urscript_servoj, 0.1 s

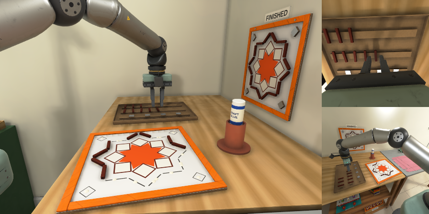R joints -37 57 21 55 -19 71 -43, 513 494 821, 0 0 -100, 99 14 0, 24. Torso joints 403. Base. Camera 492 -230 1024, 5 96 -29, 100 -5 -1
servoj([-0.6423, 0.9942, 0.3702, 0.9650, -0.3304, 1.2355, -0.7438])
rq_move(199)
set_torso([0.403])
set_base([0.000, 0.000, 0.0000])

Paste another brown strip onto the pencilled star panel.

servoj([-0.6433, 0.9975, 0.3696, 0.9623, -0.3314, 1.2313, -0.7436])
